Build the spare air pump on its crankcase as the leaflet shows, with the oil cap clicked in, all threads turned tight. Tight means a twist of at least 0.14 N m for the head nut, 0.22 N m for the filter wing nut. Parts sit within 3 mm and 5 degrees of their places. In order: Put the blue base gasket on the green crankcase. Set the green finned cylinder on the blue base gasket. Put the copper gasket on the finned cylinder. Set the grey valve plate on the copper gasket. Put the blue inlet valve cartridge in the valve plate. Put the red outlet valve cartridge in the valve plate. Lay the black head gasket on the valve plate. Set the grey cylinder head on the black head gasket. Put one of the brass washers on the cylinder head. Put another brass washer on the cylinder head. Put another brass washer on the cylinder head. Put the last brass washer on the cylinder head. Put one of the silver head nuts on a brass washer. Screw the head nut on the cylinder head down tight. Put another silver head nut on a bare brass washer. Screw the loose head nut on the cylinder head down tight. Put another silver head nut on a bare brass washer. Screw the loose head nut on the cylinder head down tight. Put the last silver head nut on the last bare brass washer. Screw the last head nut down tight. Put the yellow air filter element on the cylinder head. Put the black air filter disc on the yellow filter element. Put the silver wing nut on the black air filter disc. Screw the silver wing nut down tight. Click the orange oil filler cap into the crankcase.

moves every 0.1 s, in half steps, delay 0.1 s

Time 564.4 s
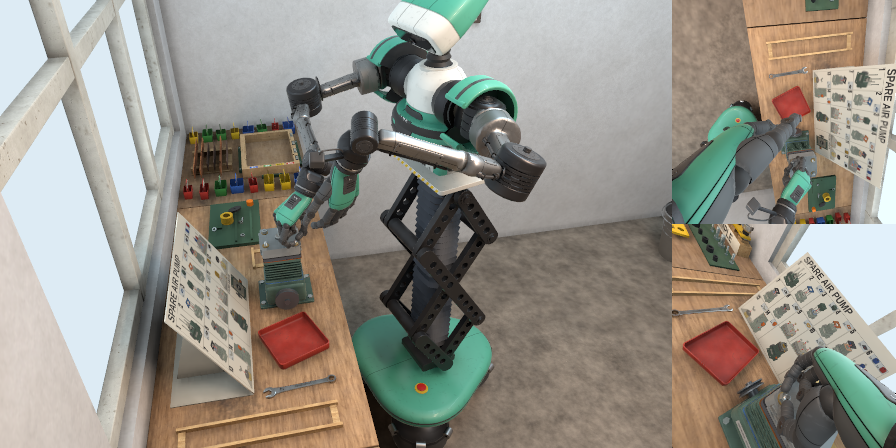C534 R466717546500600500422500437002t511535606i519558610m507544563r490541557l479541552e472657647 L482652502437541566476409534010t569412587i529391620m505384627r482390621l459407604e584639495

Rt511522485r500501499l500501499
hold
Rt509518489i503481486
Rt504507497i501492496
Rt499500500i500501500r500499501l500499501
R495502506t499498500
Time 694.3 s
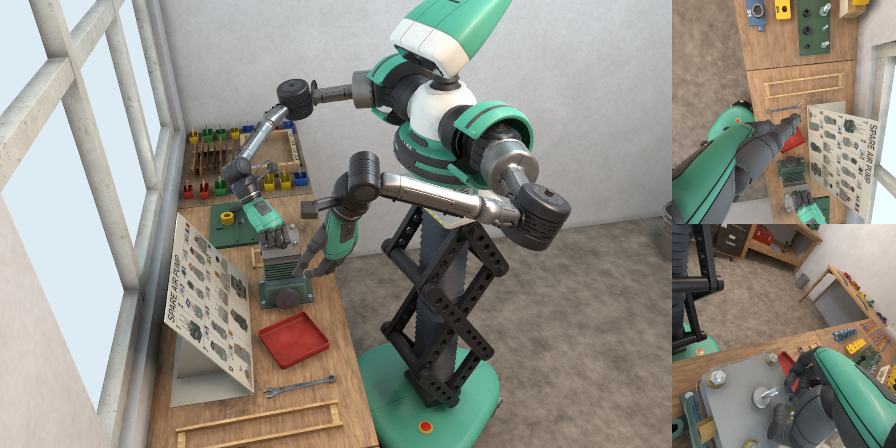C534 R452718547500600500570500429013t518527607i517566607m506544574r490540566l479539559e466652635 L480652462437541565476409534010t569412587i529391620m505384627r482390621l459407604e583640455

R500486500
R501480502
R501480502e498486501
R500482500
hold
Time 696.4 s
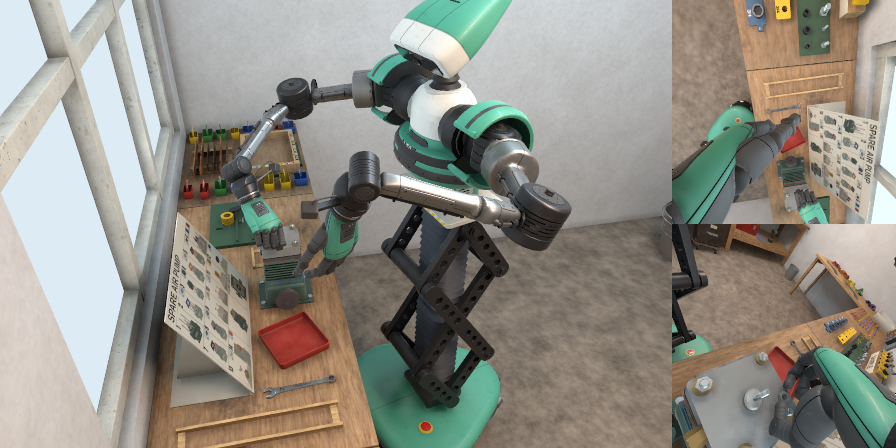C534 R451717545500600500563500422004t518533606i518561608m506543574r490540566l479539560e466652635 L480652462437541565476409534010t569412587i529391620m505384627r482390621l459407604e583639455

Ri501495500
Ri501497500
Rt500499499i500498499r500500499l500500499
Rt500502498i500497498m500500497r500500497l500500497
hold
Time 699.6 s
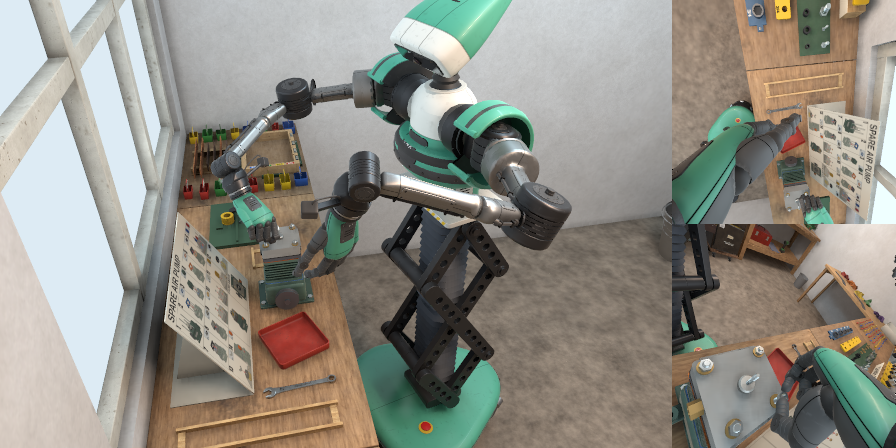C534 R446713545500600500570500429002t518534606i519558608m506544565r490543557l478541552e466650631 L480652462437541565476409534010t569412587i529391620m505384627r482390621l459407604e583639455

R500506500
hold
R500504500t501503499
R501504502
hold
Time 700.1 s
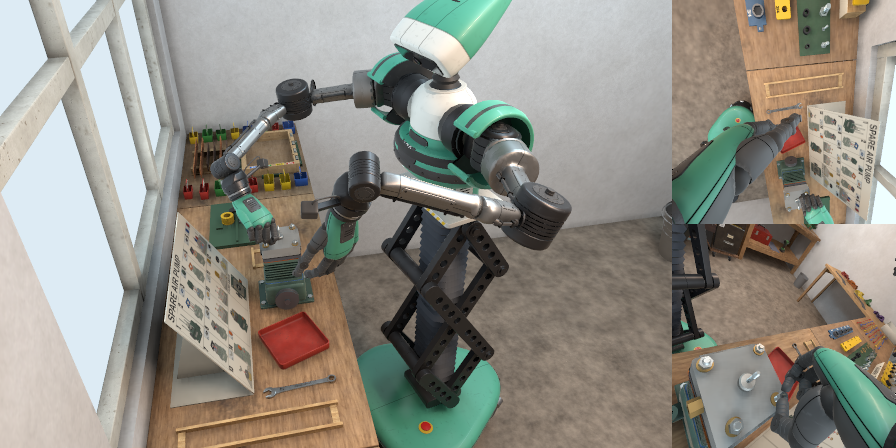C534 R446714545500600500570500429002t518534606i519557608m506544565r490543557l478541552e466651631 L480652462437541565476409534010t569412587i529391620m505384627r482390621l459407604e583639455

hold
hold
R500500500
R502502499
hold
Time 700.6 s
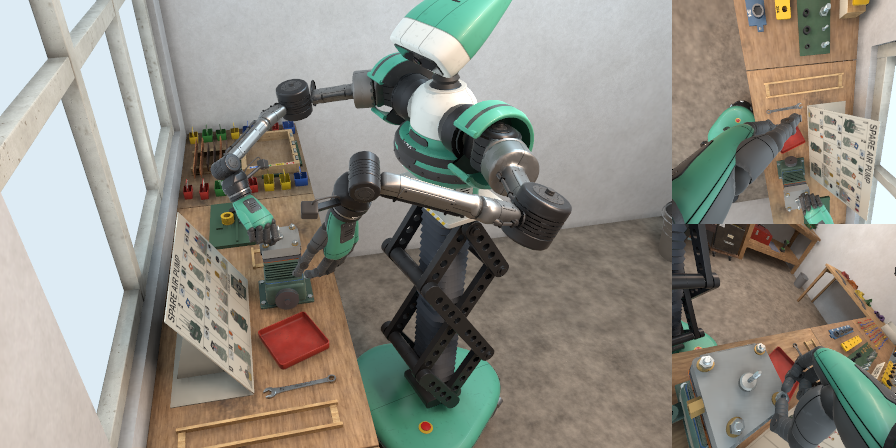C534 R446715545500600500570500429002t518534607i519557608m506544565r490543557l478541552e466651631 L480652462437541565476409534010t569412587i529391620m505384627r482390621l459407604e583639455

R500502500t500505498i500496498
R500504500
hold
R500504500
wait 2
R500502500499522498500t501507497i501494497
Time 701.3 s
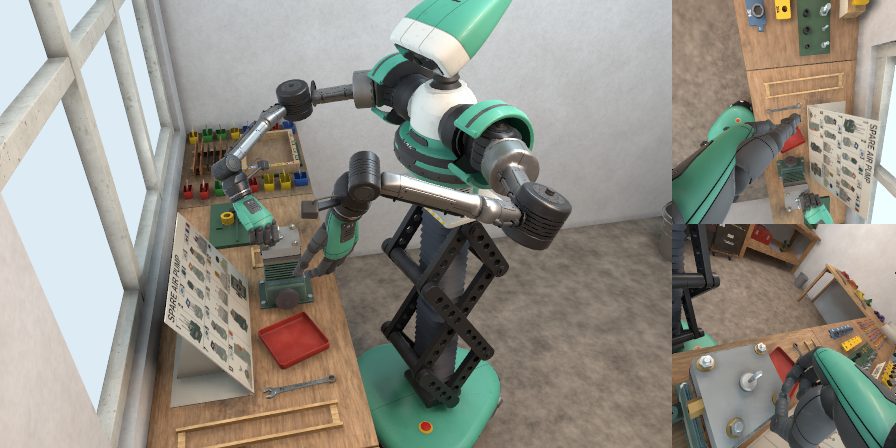C534 R446715545500600500570500429002t518534607i518557608m506544565r490543557l478541552e466651631 L480652462437541565476409534010t569412587i529391620m505384627r482390621l459407604e583639455

R498502501500546500500t501508496i501493496m500500499l500501499
R498500501500558500500r500500499e502482548
R500500503500558500500m500501499
R501500502500558500500m500501499
R501500502500558500500
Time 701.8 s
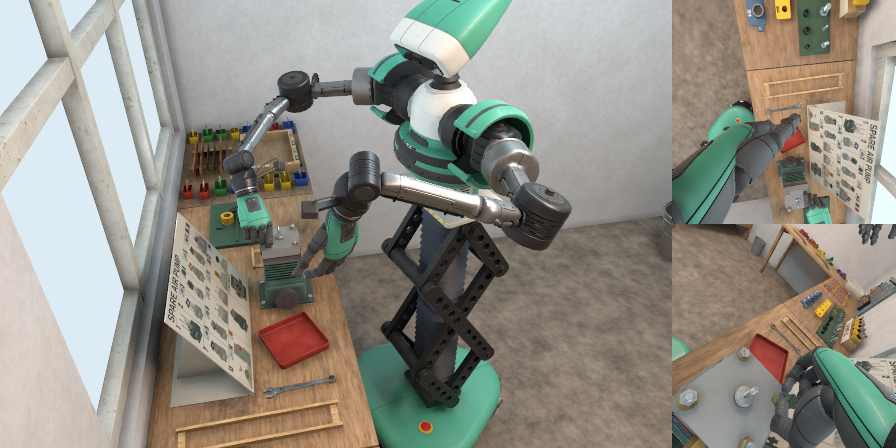C534 R446715545500600500534500406002t518534607i518557608m506545563r490543556l478542551e466649640 L480652462437541565476409534010t569412587i529391620m505384627r482390621l459407604e583639455

R501500502500558500500e505464528
R501500502500558500500
R501500502500558500500
R501500502498558501500
R503500500498558501500e502464496
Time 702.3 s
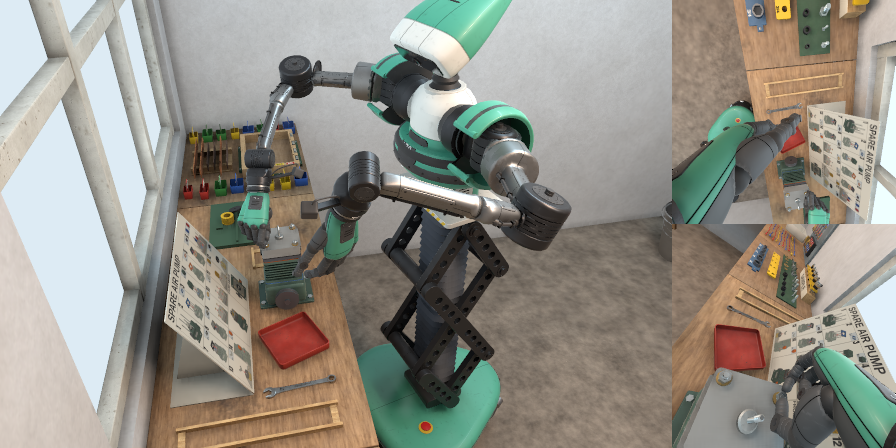C534 R446715546500600500482500402003t518534607i518557608m506545563r490543556l478542551e467640646 L480652462437541565476409534010t569412587i529391620m505384627r482390621l459407604e583639455

R503500500500554500500
R502500499500534500500
hold
hold
hold
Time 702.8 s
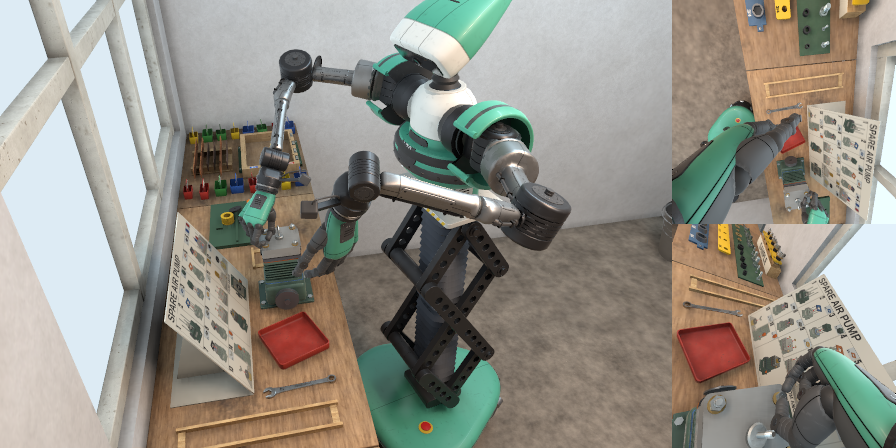C534 R446715546500600500453500412003t518534607i518557608m506545563r490543556l478542551e468635645 L480652462437541565476409534010t569412587i529391620m505384627r482390621l459407604e583639455

Rt501506497i501494497
Rt500502499i500498499
Rt500499500i500501500
Rt500498500i500502500
Rt500497500
Rt500497500i499505500m500500501r500500501l500500501
Rt500497500i499506500m500499505r500499502l500498504
Rm500498507r500498506l500499503
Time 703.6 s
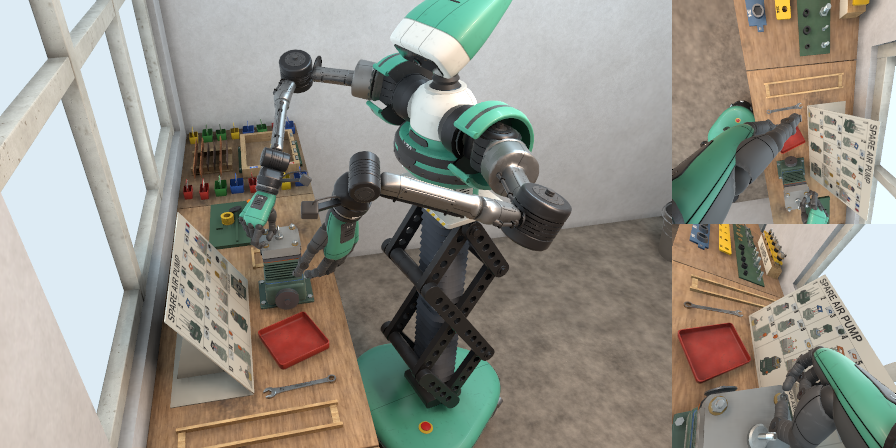C534 R446715545500600500453500412008t518530606i518561608m506545563r490543557l478542552e468635645 L480652461437541565476409534010t569412587i529391620m505384627r482390621l459407604e583639455

Rm500498508r500499505l501498505
Rm500500506r500499503l500500503
Rm500500504r500500502
R500500503500496500500r500500502l500500502
R500500503500488500500
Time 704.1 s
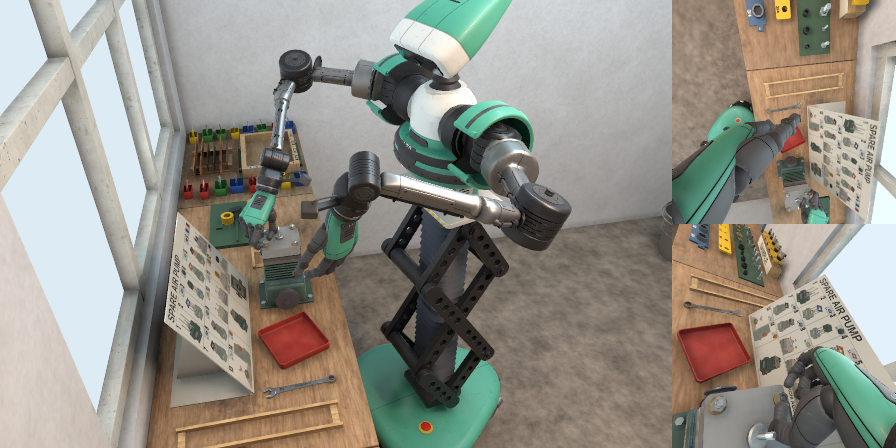C534 R446716546500600500454500411010t518529606i517565608m506543573r490541563l478540557e468635645 L480652462437541565476409534010t569412587i529391620m505384627r482390621l459407604e583639455

R500500503502470499500m500500501r500500502
R501500502502450499500r500500502
R499498498500440500500l501499501
R499500496498434501500r500499501e497562502
R500502497500424500500e497588492
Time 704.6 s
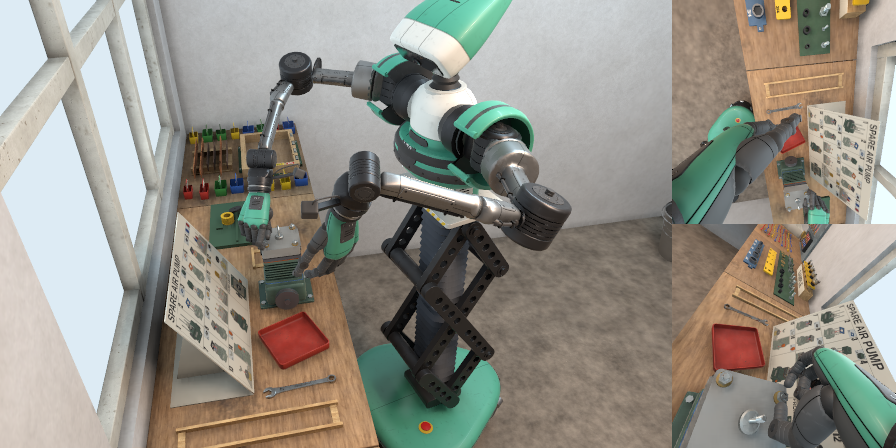C534 R446715546500600501489501401010t518529606i517565608m506543574r490541566l479539559e467637645 L480652462437541565476409534010t569412587i529391620m505384627r482390621l459407604e583639455

R501504502499418498500
R503502500499408498500
R503500498498396501500
R502500496498388501500
R503500498500386500500e503506378
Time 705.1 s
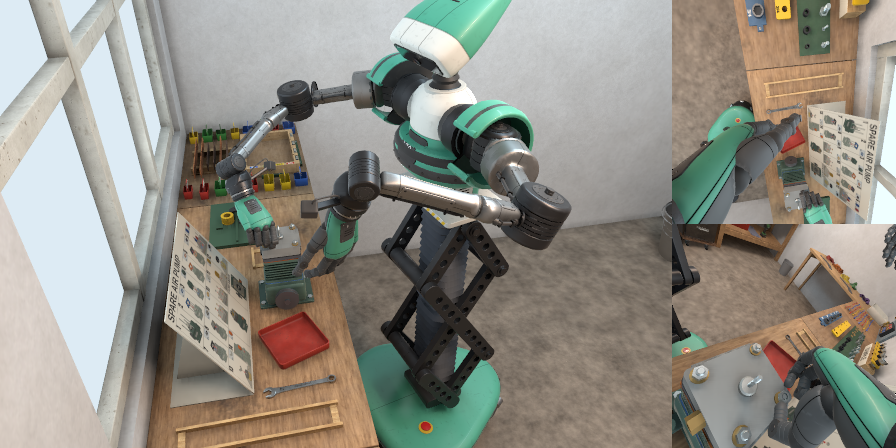C534 R446716545500600500567500426010t518529606i517565608m506543574r490540566l479539560e466654635 L480652462437541565476409534010t569412587i529391620m505384627r482390621l459407604e583639455

R503500498500386500500
R504500499501388502500
R503498500503420500500
R500498500504464502500
R498498501502492503500
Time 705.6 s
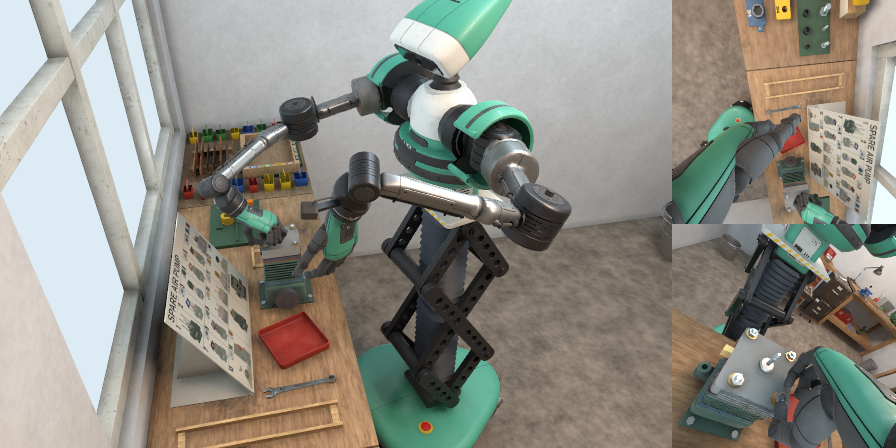C534 R447716544501600500600499505010t518529607i517565608m506543574r490540566l479539560e471655604 L480652461437541565476409534010t569412587i529391620m505384627r482390621l459407604e583639455

R498500504
hold
hold
hold
R499498498t500504500i501496500
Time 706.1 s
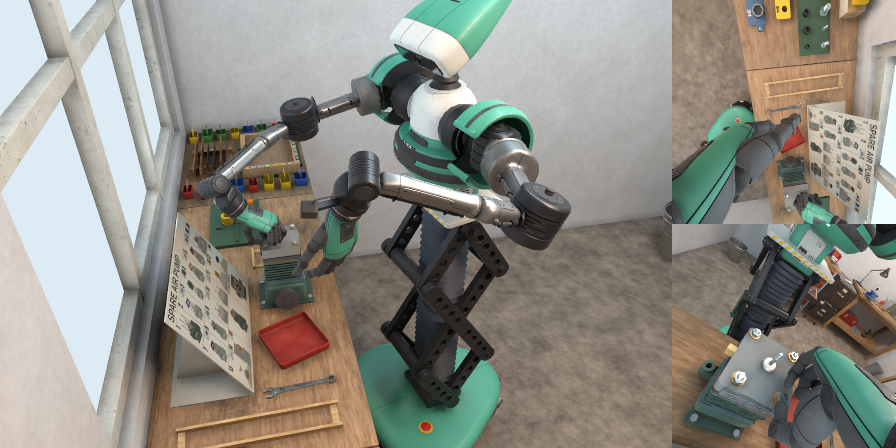C534 R447716545500600500600500505010t518529607i517565608m506543574r490540566l479539560e471655604 L480652462437541565476409534010t569412587i529391620m505384627r482390621l459407604e583639455

R497498500t500505500i501495500
Ri501495500
Ri500495500
Rt500497500i500495500
Ri500495500
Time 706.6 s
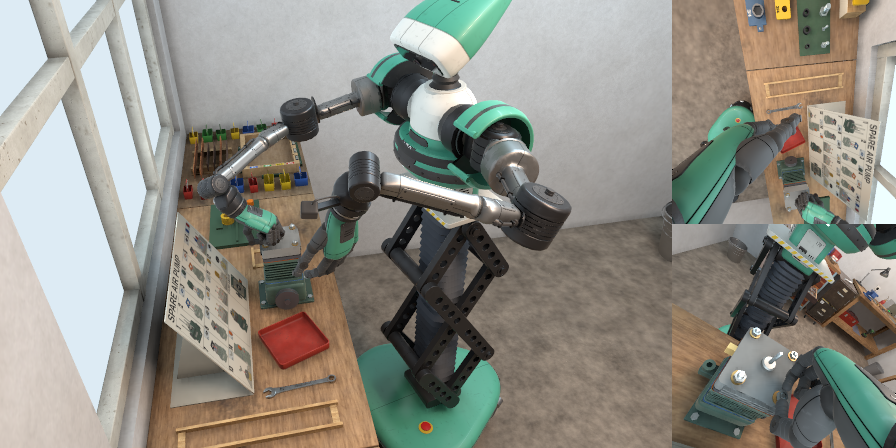C534 R447716545500600500600500505003t517533607i518559608m506543574r490540566l479539560e471655604 L480652462437541565476409534010t569412587i529391620m505384627r482390621l459407604e583639455

Rt500500499i500499499
Rt500504498i500497497m500500498r500501499l500500499
Rt500507497i501496496m500500497r500500497l500500497
R497500500500512500500t501507497i501494496m500500497l501500497
R497500500500536500500m500500497r500500497e486496536
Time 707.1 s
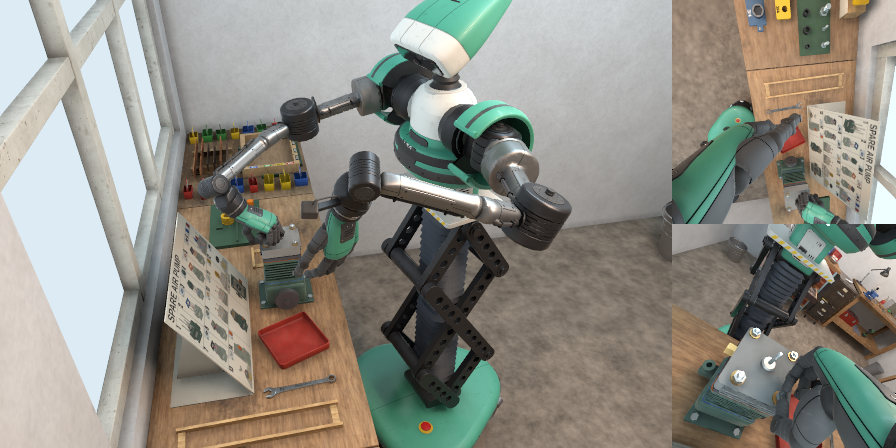C534 R447716545500600500600500504002t518533606i518557607m506543572r490540564l479539558e471655604 L480652462437541565476409534010t569412587i529391620m505384627r482390621l459407604e583639455

R497500500500554500500t501506498i502492497m500500497r500500497l501501497
R498500501500558500500m500500497
R498500501500560500500i501491496m500500497r500500497l500500498
R497500502500560500500t500506497m500500497r500500497l500500498
R498500501499560498500e492498566
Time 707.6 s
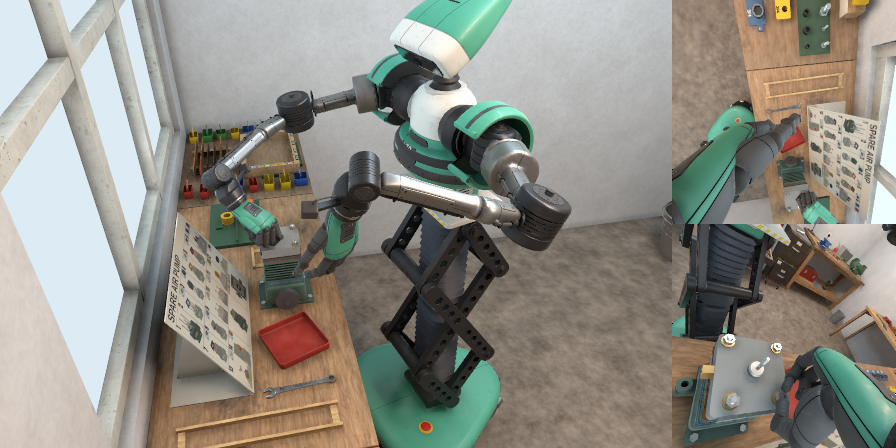C534 R446716545500600501590501456002t518534606i518557608m507543567r491540560l479539554e467655618 L480652462437541565476409534010t569412587i529391620m505384627r482390621l459407604e583640455

R498500501499558498500m500500497r499501498l500501498
R498500501498546501500
R500500500498522501500
R500500500500506500500i502492495m500501498r500501499l500501499
hold
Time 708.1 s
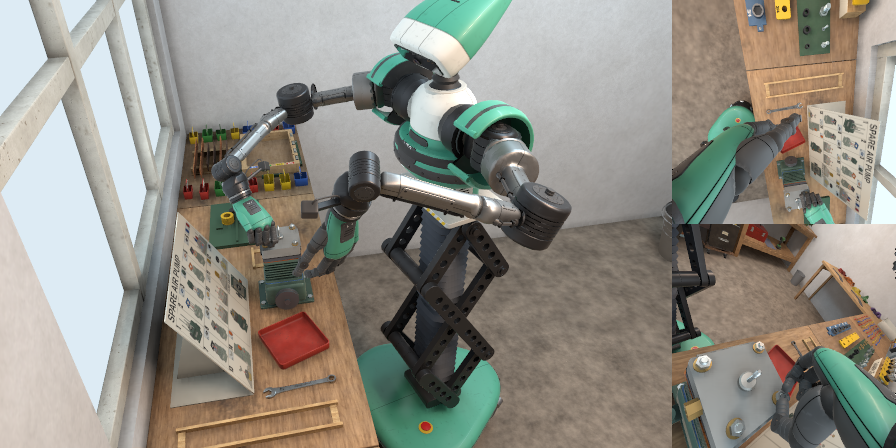C534 R446716545500600500568500426002t518534606i518557608m507544564r490541557l479541552e466654632 L480652462437541565476409534010t569412587i529391620m505384627r482390621l459407604e583639455

hold
R500500500500524500500t501507496i502491494m500501500r500501499l500501499
R500500500500548500500t500508496e502488545
R498500501500558500500r500501499
R501500502500558500500r500501499
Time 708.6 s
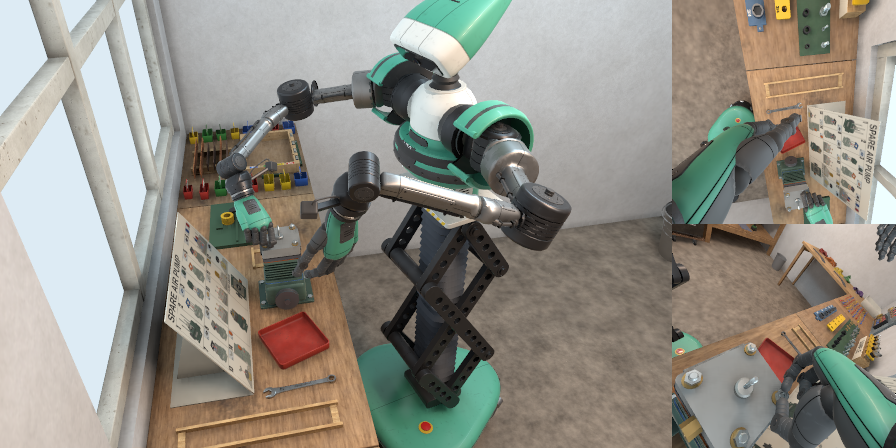C534 R446716545500600500544500410002t518534606i520557608m507545563r490542556l478542551e466652639 L480652462437541565476409534010t569412587i529391620m505384627r482390621l459407604e583639455

R501500502500558500500e504476541
R500500500500558500500
R500500500500558500500
R502500499498560501500
R502500499498560501500
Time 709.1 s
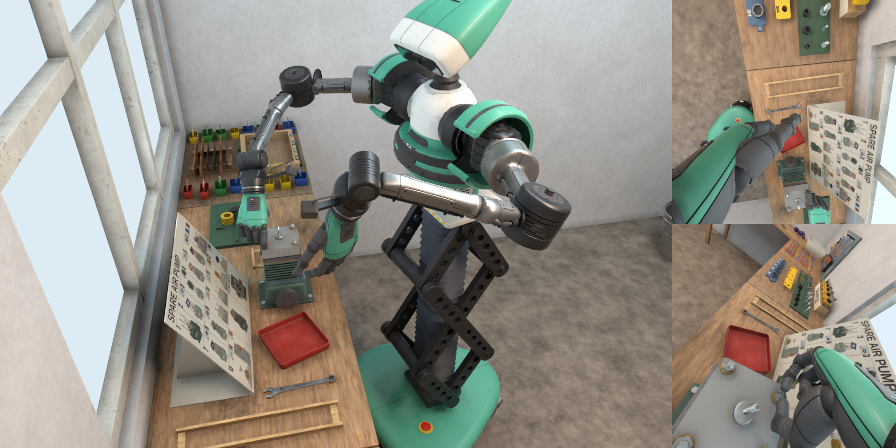C534 R445716545500600500497500400002t518534606i520557608m507545563r490543556l478542550e467647646 L480652462437541565476409534010t569412587i529391620m505384627r482390621l459407604e583639455

R502500499500558500500e500468500
R502502499502558499500
R500500497501556502500
R500500497501536502500
hold
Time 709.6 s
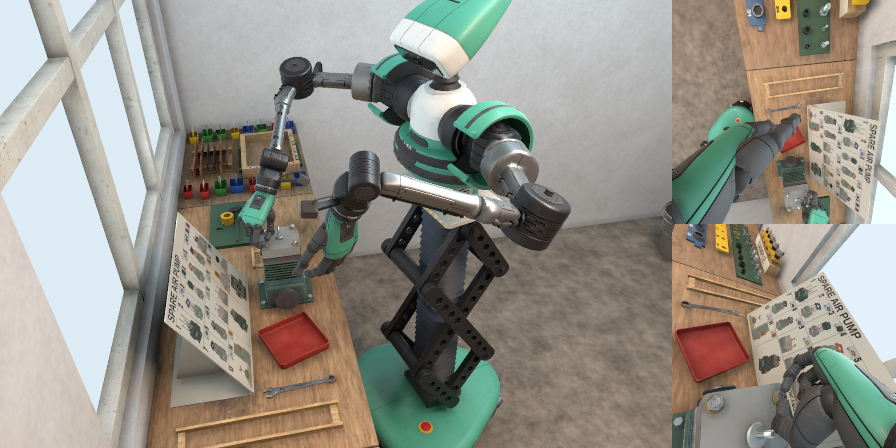C534 R445716546500600499447500415002t517534606i520557608m507545563r490543556l478542550e468641647 L480652462437541565476409534010t569412587i529391620m505384627r482390621l459407604e583640455

Rt502508496
hold
Rt502506497i500493496
R502500496501496502500t501502499i500498499
R503500498501488502500t500499500i500501500
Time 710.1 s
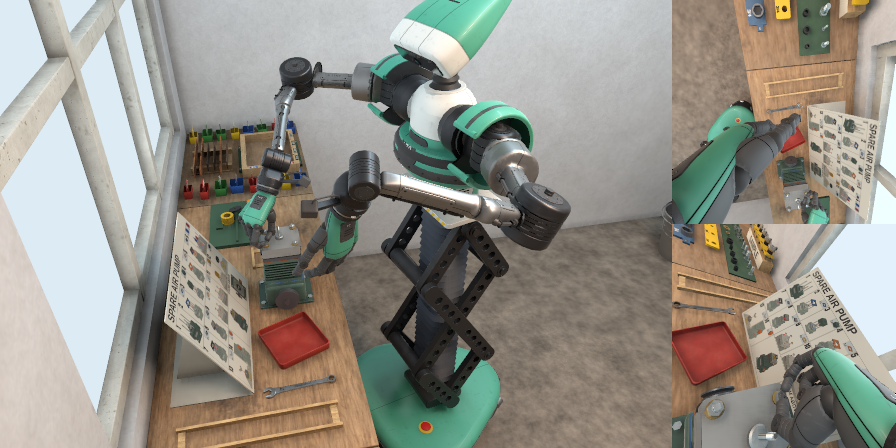C534 R446716546500600499447500415002t517534606i520557608m507545563r490543556l478542550e468641647 L480652462437541565476409534010t569412587i529391620m505384627r482390621l459407604e583640455

R503502498502466499500t500498500e499486496
R502504499502446499500t500497500i500502500
R499500498500436500500t500497500i500503500
R498498497498432501500t500496500i500505500
R499498498500426500500e497554485
